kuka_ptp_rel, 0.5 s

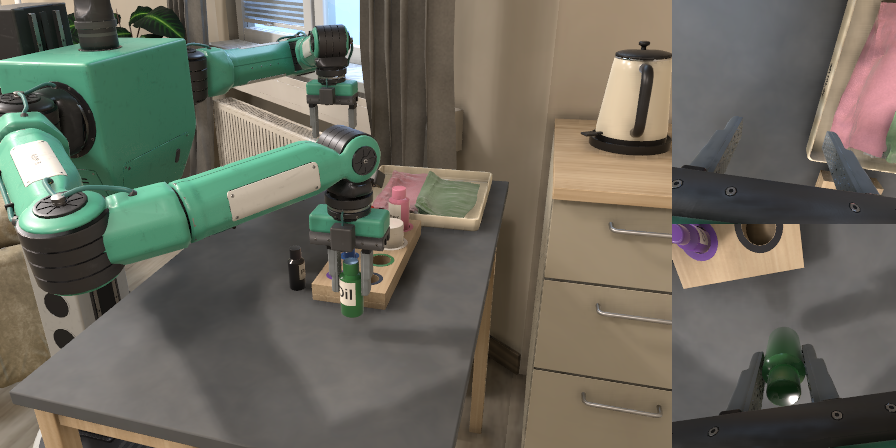R joints 82 44 -80 96 -95 96 -39, 620 -235 889, 0 0 -100, 100 1 0, 35. L joints 85 70 -70 131 98 -102 -29, 417 313 965, 0 0 -100, 100 0 0, 79. Torso joints 541. Base. Camera 863 -1016 1355, -29 87 -41, 95 31 -4

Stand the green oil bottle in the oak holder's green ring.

R: PTP_REL {A1 1.85, A2 -7.03, A3 -0.41, A4 -1.37, A5 0.85, A6 1.22, A7 5.76}
R: GRIP(29.3)
L: PTP_REL {A1 -0.14, A2 0.04, A3 -0.08, A4 0.07, A5 -0.17, A6 0.14, A7 0.00}
SET_torso({t1 1.4})
